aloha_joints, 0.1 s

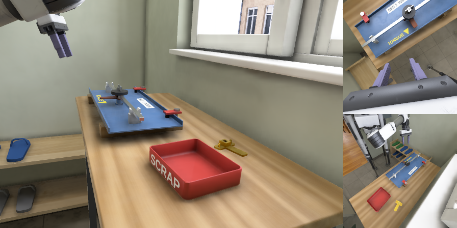R joints 6 110 -66 126 -75 107 122, 462 299 149, 33 -1 -95, 1 -100 2, 52. Torso joints 541. Camera 789 -559 213, 4 96 -29, 100 -3 5
[0.107, 1.923, -1.151, 2.204, -1.310, 1.876, 2.131, 0.47, 0.541]

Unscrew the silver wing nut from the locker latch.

[0.248, 1.932, -1.174, 2.106, -1.261, 1.844, 2.110, 0.47, 0.541]
